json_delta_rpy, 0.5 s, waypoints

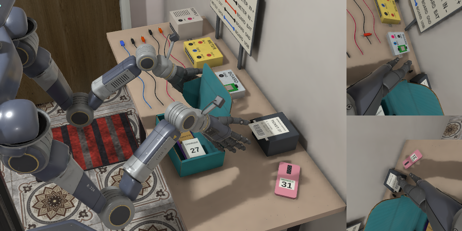R 651 -50 175, 57 77 -29, 45 -58 -68, 49, tips 69 87 87, 35 146 93, 6 157 98, -23 148 94, -49 124 82. L 640 87 177, 67 -68 -28, -37 -64 68, 49, tips 69 -87 86, 34 -146 93, 6 -157 97, -22 -146 96, -49 -124 82. Base. Camera 202 -978 1118, 21 70 -68, 96 -29 0

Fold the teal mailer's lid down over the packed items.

{"right": {"position": {"x": -0.9, "y": 19.6, "z": -1.1}, "rotation": {"roll": 0.3, "pitch": -0.1, "yaw": -0.3}, "index": {"index_x": 0.1, "index_y": 0.0, "index_z": 0.0}, "middle": {"middle_x": 0.1, "middle_y": 0.0, "middle_z": 0.0}, "ring": {"ring_x": -0.1, "ring_y": 0.0, "ring_z": 0.0}, "little": {"little_x": 0.3, "little_y": 0.3, "little_z": -0.3}}, "left": {"position": {"x": 2.2, "y": -20.0, "z": 0.0}, "rotation": {"roll": -0.3, "pitch": -0.2, "yaw": 0.2}, "thumb": {"thumb_x": 0.1, "thumb_y": 0.0, "thumb_z": -0.1}, "index": {"index_x": 0.1, "index_y": 0.0, "index_z": 0.1}, "middle": {"middle_x": -0.1, "middle_y": 0.0, "middle_z": 0.1}, "ring": {"ring_x": -0.2, "ring_y": -2.0, "ring_z": -2.9}, "little": {"little_x": -0.7, "little_y": -1.0, "little_z": -2.3}}}
